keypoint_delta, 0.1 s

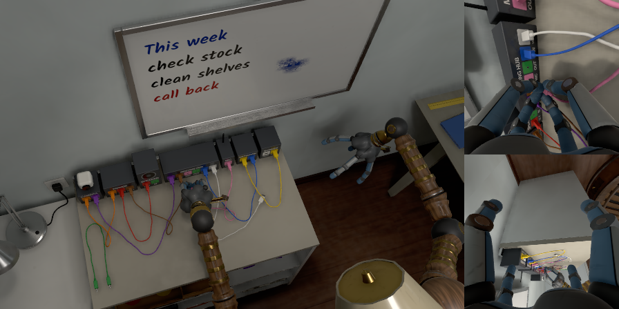R 532 1661 870, -50 86 -6, -52 -36 -77, 195, tips 0 -110 179, 109 0 179, 0 109 179, -109 0 179. L -91 1700 758, -18 64 75, 79 55 -28, 6, tips 0 15 178, 7 2 173, 0 -10 175, -15 -7 177. Base. Camera 1755, 4 88 47, 100 -4 0

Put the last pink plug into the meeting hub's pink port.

R500500500t500500500m500500500r500500500 L500501502495496502505503498t500488493i495498497m500509495r513510492
